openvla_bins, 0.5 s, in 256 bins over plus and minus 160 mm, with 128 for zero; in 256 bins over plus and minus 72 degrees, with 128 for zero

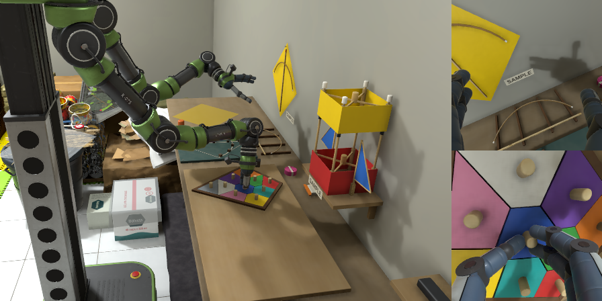R 74 131 1583, -5 75 66, 3 -66 75, 3, tips 0 -10 145, 12 12 146, -12 9 147. L 112 -276 1864, 93 34 16, -15 73 -67, 126, tips 0 75 145, 12 -74 147, -12 -74 147. Base. Camera 866, 3 -89 -45

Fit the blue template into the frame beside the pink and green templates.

129 106 117 128 128 128 72 128 112 128 128 144 128 128 145 128 128 128 128 128 128 128 255 128 128 128 128 128 128 128 128 128 128 128 128
